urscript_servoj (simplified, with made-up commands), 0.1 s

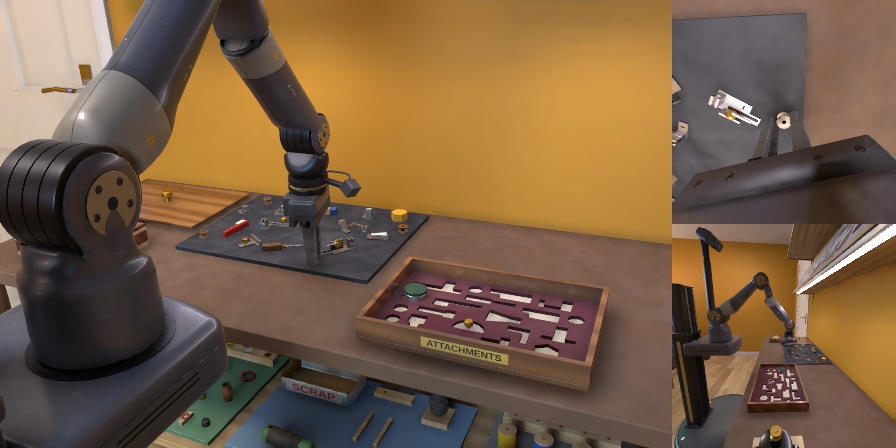R joints 1 57 83 0 40 -105, 540 -7 27, 0 0 -100, -97 -24 0, 19. Torso joints 528. Base. Camera -373 -537 515, 82 43 -38, 44 -89 -6
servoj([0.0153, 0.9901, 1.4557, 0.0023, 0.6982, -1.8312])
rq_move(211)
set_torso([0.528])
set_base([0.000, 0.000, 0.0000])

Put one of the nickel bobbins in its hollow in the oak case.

servoj([0.0168, 0.9872, 1.4618, 0.0090, 0.6907, -1.8376])
rq_move(226)
